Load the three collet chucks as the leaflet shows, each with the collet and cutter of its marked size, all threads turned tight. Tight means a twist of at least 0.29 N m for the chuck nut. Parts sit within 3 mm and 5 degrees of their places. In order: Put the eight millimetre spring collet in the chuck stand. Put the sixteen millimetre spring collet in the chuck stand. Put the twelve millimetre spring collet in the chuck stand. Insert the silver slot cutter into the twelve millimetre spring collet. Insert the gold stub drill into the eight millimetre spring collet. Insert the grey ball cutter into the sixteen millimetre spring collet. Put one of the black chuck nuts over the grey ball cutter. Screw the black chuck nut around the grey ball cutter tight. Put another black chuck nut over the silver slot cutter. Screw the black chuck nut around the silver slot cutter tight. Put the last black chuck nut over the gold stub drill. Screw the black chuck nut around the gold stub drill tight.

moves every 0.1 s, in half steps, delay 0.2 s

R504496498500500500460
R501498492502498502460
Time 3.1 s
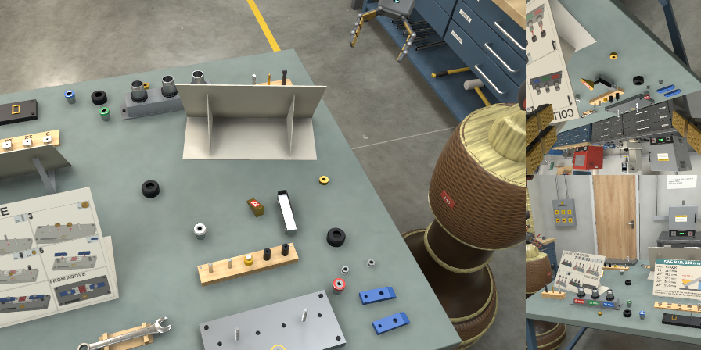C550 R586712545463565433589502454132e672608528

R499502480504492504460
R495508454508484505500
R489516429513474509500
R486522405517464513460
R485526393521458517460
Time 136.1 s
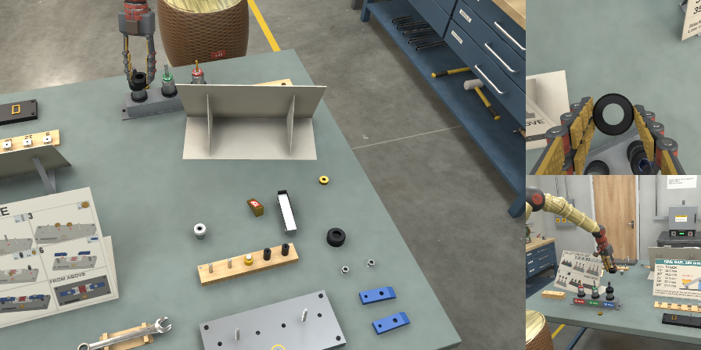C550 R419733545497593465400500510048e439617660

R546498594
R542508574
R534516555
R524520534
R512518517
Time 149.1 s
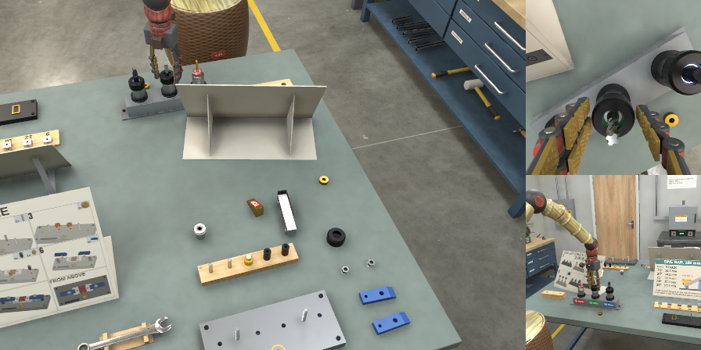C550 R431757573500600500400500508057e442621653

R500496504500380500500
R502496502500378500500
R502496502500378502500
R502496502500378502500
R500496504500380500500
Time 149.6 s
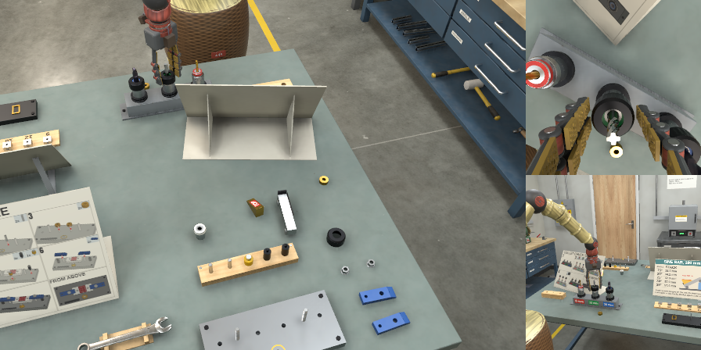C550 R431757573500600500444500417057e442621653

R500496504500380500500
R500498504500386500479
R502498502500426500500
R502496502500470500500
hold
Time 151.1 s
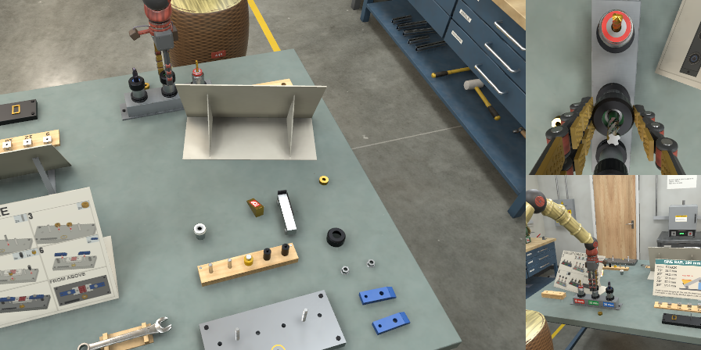C550 R431756573500600500528501404048e442621653

R500496504498620498500
R500496504498622500500
R502496504498622500500
R502496502498622500500
R502496502498620500500
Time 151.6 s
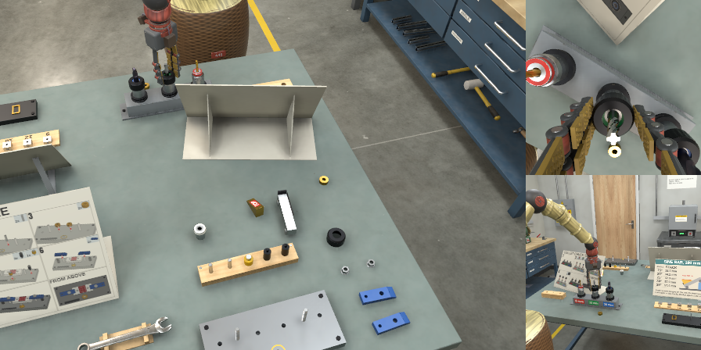C550 R431757573500600501430500429048e442621653

R502496502498620500500
R502496502498622500500
R502496502500622500500
R502496502500622500500
R502496502498620500500
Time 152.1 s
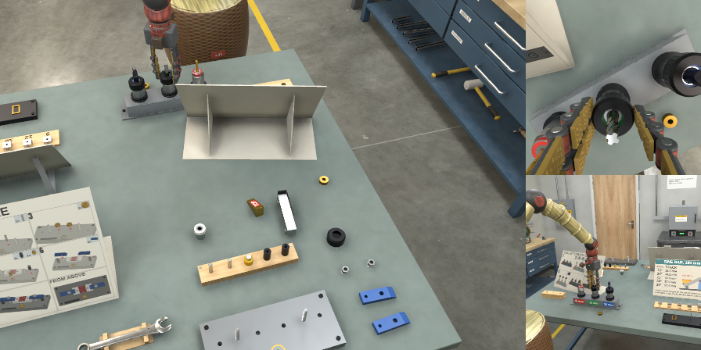C550 R431757573500600500404500526048e442621653

R502496502498620500500
R502496502500622500500
R502496502500622500500
R500496502498622500500
R500496502498622500500
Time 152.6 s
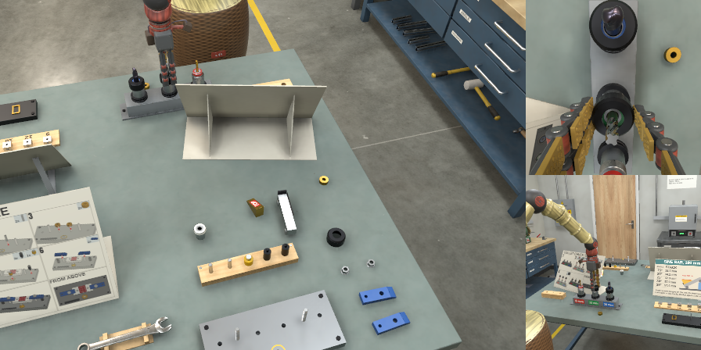C550 R431757573500600500476500597048e442621653

R500496502498622500500
R500496502498620500500
R500496502498620500500
R500496502498622500500
R500496502498614500510
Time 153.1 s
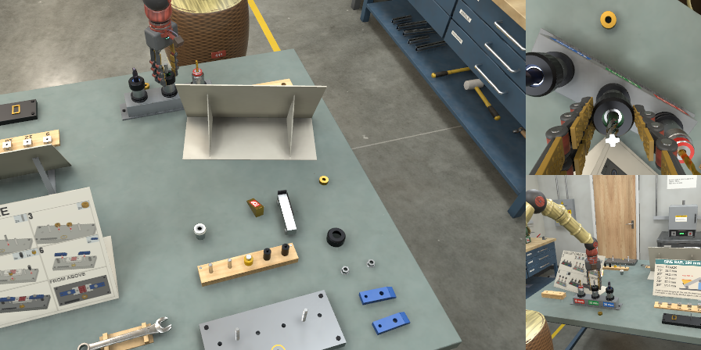C550 R432757573500600501573500569048e442621653

R500496502498574500509
R500496502498530500500
hold
hold
hold
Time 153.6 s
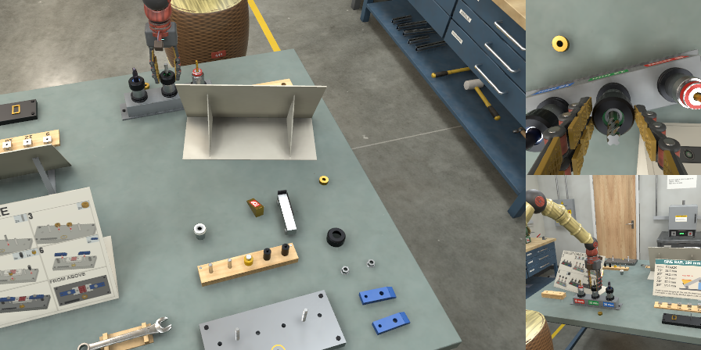C550 R431757572500600500599500510055e442621653

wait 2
R500496504500454500500
R500496502500406500500
R500496502500380502500
R502498502500378502500
R502498504500378500500
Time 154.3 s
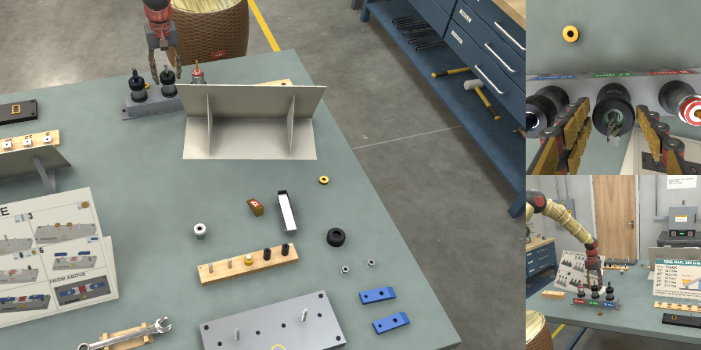C550 R431757573500600500592500540057e442621654

R502496504500380500500
R500496504500380500500
R500496504500378502500
R500498502500378502500
R502496502500380500500
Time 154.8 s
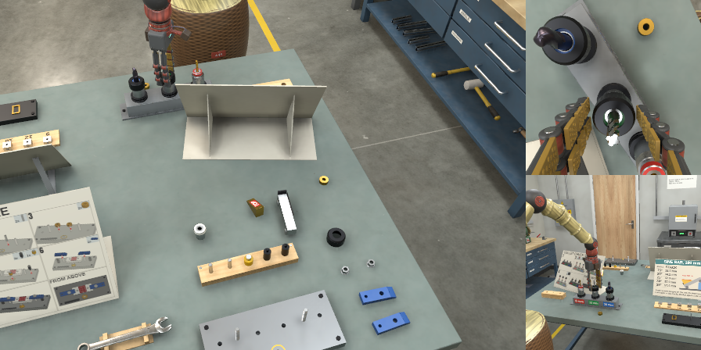C550 R431757573500600500499500600057e442621653

R500496502500380500500
R500496504500378500500
R500498504500378502500
R502498504500380502500
R502496502500380502500
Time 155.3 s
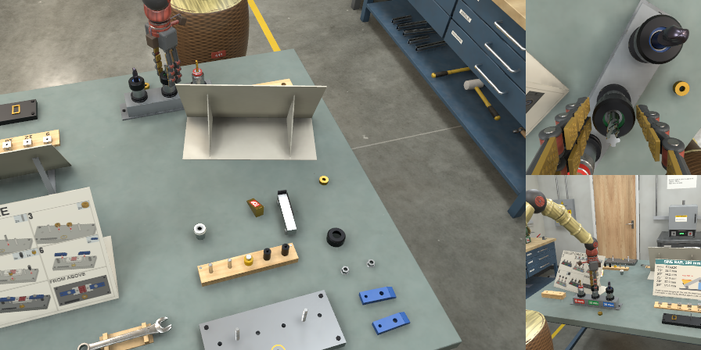C550 R431757573500600500418500557057e442621653

R500496502500378500500
R500496502500378500500
R500498504500380500500
R502496504500380502500
R502496504500380502500
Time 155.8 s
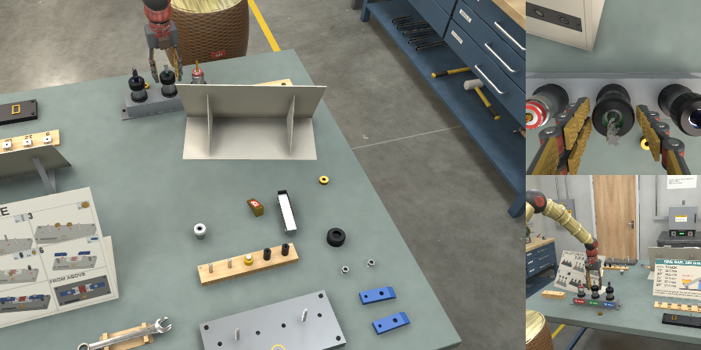C550 R431757573500600500410500456057e442621653

R502496502500378500500
R500498502500378500500
R500498502500378500500
R500498504500388500479
R500496502500426500500
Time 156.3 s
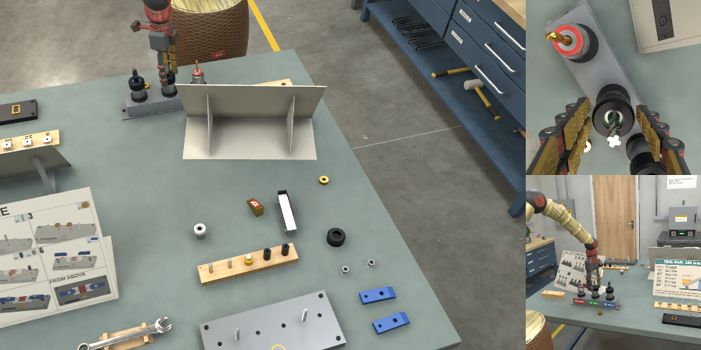C550 R431757573500600500495500400057e442621653

hold
hold
R502496504
hold
hold
